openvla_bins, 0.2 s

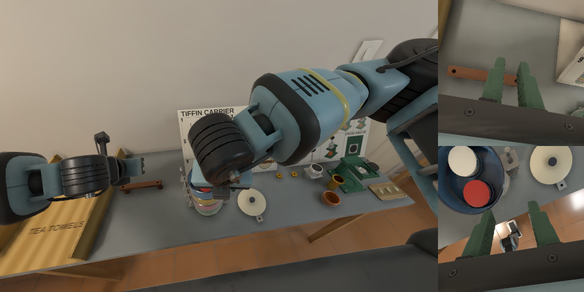R 10 104 376, 4 49 87, 100 1 -5, 43. L -280 65 497, -9 5 100, 99 -8 9, 17. Base. Head -7 45. Camera 569, 0 -71 -71

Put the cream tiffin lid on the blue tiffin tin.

152 145 146 154 136 135 99 128 128 128 128 128 128 40 128 128 128 128 128
